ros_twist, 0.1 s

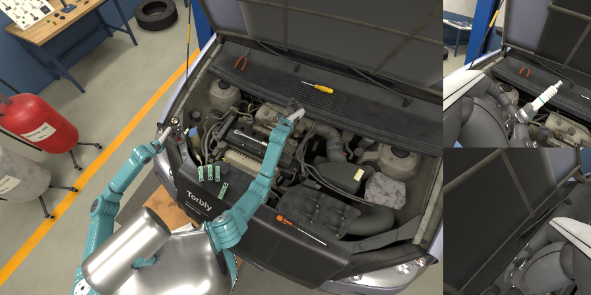R 483 -765 1212, 95 -30 -9, -30 -95 0, 0, tips 16 44 123, 17 52 124, 7 45 62. L 535 -234 1167, -20 -86 -46, -96 26 -6, 2, tips 18 -34 106, 19 -57 107, 7 -45 63. Base. Camera -35 -241 2006, 46 -13 -88, -38 -92 -7

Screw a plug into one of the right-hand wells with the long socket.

right_twist: {linear: {x: 0.000, y: 0.000, z: 0.000}, angular: {x: 0.00, y: 0.00, z: 0.00}}
right_gripper: {position: 0.000}
right_thumb: {thumb_x: 0.000, thumb_y: 0.000, thumb_z: 0.000}
right_index: {index_x: 0.000, index_y: 0.000, index_z: 0.000}
right_middle: {middle_x: 0.000, middle_y: 0.000, middle_z: 0.000}
left_twist: {linear: {x: 0.000, y: 0.000, z: 0.000}, angular: {x: 0.00, y: 0.00, z: 0.00}}
left_gripper: {position: 0.000}
left_thumb: {thumb_x: 0.000, thumb_y: 0.000, thumb_z: 0.000}
left_index: {index_x: 0.000, index_y: 0.000, index_z: 0.000}
left_middle: {middle_x: 0.000, middle_y: 0.000, middle_z: 0.000}
cmd_vel: {linear: {x: 0.000, y: 0.000}, angular: {z: 0.00}}
